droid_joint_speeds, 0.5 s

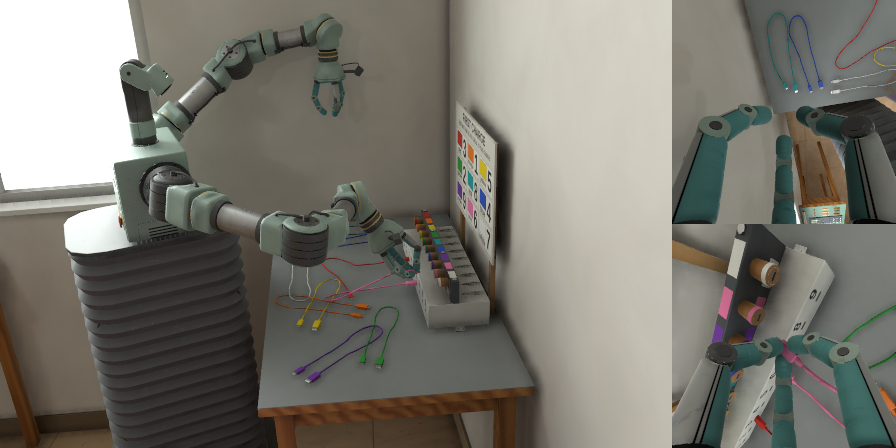R joints 78 57 -84 110 77 -100 -66, 578 -373 116, 52 -28 -81, -72 38 -59, 7, tips 0 -10 143, 11 6 144, -11 6 144. L joints 129 10 -132 43 -84 122 -110, 599 176 407, 0 0 -100, 0 -100 0, 30, tips 0 23 147, 20 -11 147, -20 -11 147. Torso joints 324. Camera -118 -1737 902, 32 86 -39, 93 -37 -7

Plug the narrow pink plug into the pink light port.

[-0.06, 0.05, 0.03, -0.08, -0.11, 0.25, -0.30, 0.96, 0.000, -0.002, 0.003, 0.000, 0.000, 0.000, 0.000, 0.000, 0.000, 0.00, 0.00, 0.00, 0.00, 0.00, 0.00, 0.00, 0.79, 0.000, 0.000, 0.000, 0.000, 0.000, 0.000, 0.000, 0.000, 0.000, 0.000]
